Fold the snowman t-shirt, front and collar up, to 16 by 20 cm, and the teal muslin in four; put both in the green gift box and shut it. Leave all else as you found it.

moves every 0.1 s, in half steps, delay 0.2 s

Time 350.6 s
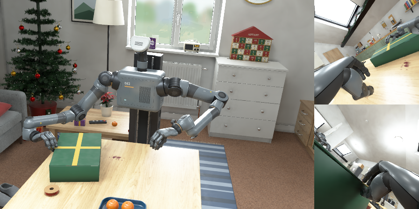C520 R377708629566549444537413467016t517531624i525563624m506563625r486563621e386699736 L514702637458587475569548554027t517475624i526431624m506431624r485431621e610658729

R494500503t500495500i500505500m500505500r500505500 L505496506t500504500i500496500m500496500r500496500
R493500504t500499500i500501500m500501500r500501500 L505496506t500502500i500498500m500498500
R490500504t500494500i501506500m500506500r499506500 L505494506t500505500i500496500m500496500r500496500
R489500502t500499500i500501500m500501500r500501500 L505492509t500503500i500498500m500498500r500498500
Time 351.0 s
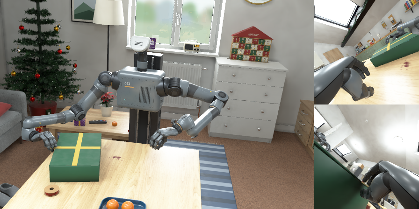C520 R375708629566549444537413467023t517527624i525566625m506566625r486567621e385698735 L514701637458587475569548554034t517479624i526428624m506428624r485427621e610657729

R487498501t500494500i501506500m500506500r499506500 L507492510t500505500i500495500m500495500r500495500
R486498502t500499500i500501500m500501500r500501500 L507490510t500502500i500498500m500498500r500498500
R486498502t500494500i501506500m500506500r499506500 L508488509t500505500i501495500m500494500r500495500
R487498504t500499500i500500499m500500499r500500499 L508488509t500502500i500498500m500498500r500498500
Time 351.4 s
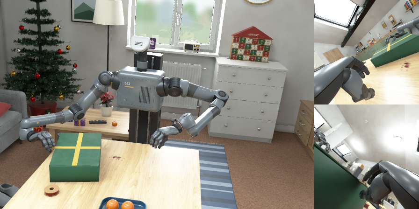C520 R372708628566549444537413467032t517523624i526571625m506571625r485571621e384696733 L515699638458587475569548554043t517483624i526424624m506423624r485423621e611656730

R490494504t500494500i501505500m500506500r500505500 L508488509t500506500i501494500m500494500r499494500
R491490505t500499500i500501500m500501500r500501500 L508488509t500502500i500498500m500499500r500498500
R492484509t500494500i501506500m500506500r499506500 L508488509t500506500i501494500m500494500r499494500
R495478512t500499500i500501500m500501500r500501500e487478479 L508486509t500502500i500498500m500498500r500498500
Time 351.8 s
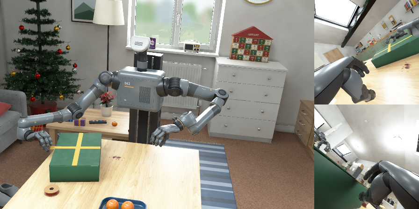C520 R369707628566549444537413467039t516519624i526575625m506575625r485575621e382694732 L516697638458587475569548554052t517487624i527419624m506419625r484418621e611654732

R496472514t500494500i501506500m500506500r499506500e487480485 L508486512t500506500i501494500m500494500r499494500
R498466515t500499500i500501500m500501500r500501500e489486488 L508484512t500502500i500499500m500498500r500499500
R499460517t500493500i501506500m500506500r499506500 L509484510t500506500i501494500m500494500r499494500
R498458518t500498500i500501500m500501500r500501500 L508486509t500502500i500498500m500498500r500498500
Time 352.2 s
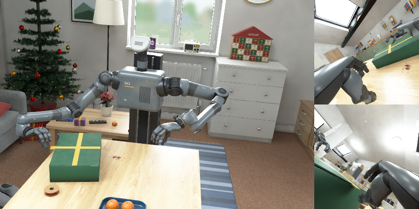C520 R368700631566550444537413467048t516515624i526579625m506579625r485579621e380694735 L518693639458587475569548554061t517492624i527414625m506414625r484414621e611653734

R499456520t500493500i501506500m500506500r499506500 L507486510t500506500i501494500m500494500r499494500
R499456520t500498500i500502500m500502500r500502500 L507486510t500503500i500498500m500498500r500498500
R497452521t501493500i501507500m500507500r499507500 L508486509t500507500i501494500m500494500r499494500
R499452520t501498500i500503500m500502500r500502500 L508486509t500503500i500498500m500498500r500498500
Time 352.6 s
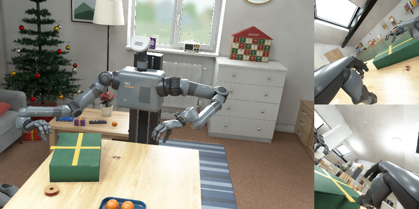C520 R367690634566550444537413467058t516510624i527584625m506584625r484584621e379694740 L519690640459587475569548554071t517497624i528409625m506409625r483409621e611652736

R499454520t500493500i501507500m500507500r499507500 L507488510t500506500i501494500m500494500r499494500
R499454520t500497500i500503500m500503500r500503500 L505488509t500503500i500497500m500497500r500497500
R499456520t500492500i501508500m500508500r499508500 L505488509t500505500i501495500m500494500r499494500
R499458520t500496500i500503500m500504500r500503500 L505490509m500497500r500497500
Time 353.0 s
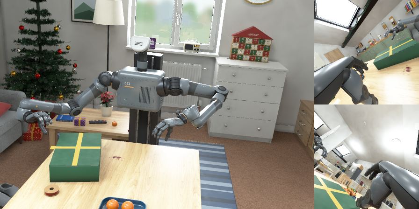C520 R367681638566550444537413467069t517504624i527590625m506590625r484590621e377693743 L520687641458587475569548554082t516503624i528404625m506404625r483404621e611651738

R499464517t500492500i501507500m500508500r499508500e487482488 L505490509t501505499i500496500m500495500r500495500
R499468514t500496500i500504500m500504500r500504500 L504492507t501503500m500497500
R499472514t500492499i501508500m500508500r499508500 L504494507t500504499i500496500m500495500r500495500
R501478513t500496500i500504500m500504500r500504500 L504496507t500501500i500498500m500498500r500498500
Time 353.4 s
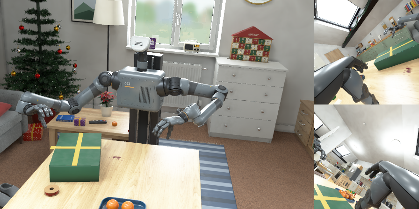C520 R367672641566550444537413467085t517496624i528597625m506597625r483597621e375691746 L521685641458587475569548554092t517508623i529399625m506399625r483398621e611651740

R501484510t500492498i501507498m500508499r499508500 Lt500504499i500496499m500495500r500496500
R500490508 L501498507
Rm500505500
hold
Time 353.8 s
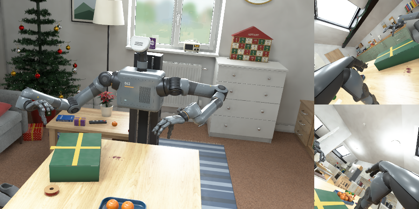C520 R366668643566550444537413467096t516488622i529605623m506606624r482606621e374691747 L522685642458587475569548554096t517512622i529395624m506393625r482394621e611651740

hold
hold
hold
hold
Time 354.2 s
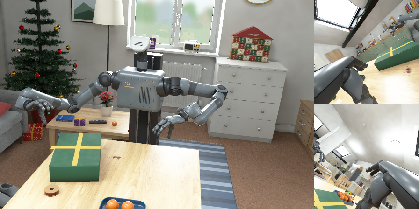C520 R366668643566550444537413467096t516487622i529606623m506607625r482607621e374691747 L522685642458587475569548554096t517513622i529394624m506393625r482393621e611651740

hold
hold
hold
hold
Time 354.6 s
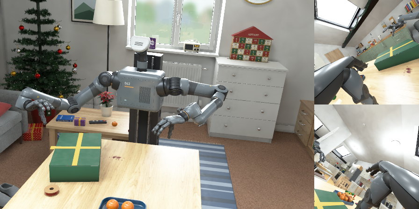C520 R366668643566550444537413467096t516487622i529606623m506607625r482607621e374691747 L522685641458587475569548554096t517513622i529394624m506393625r482393621e611651740

done
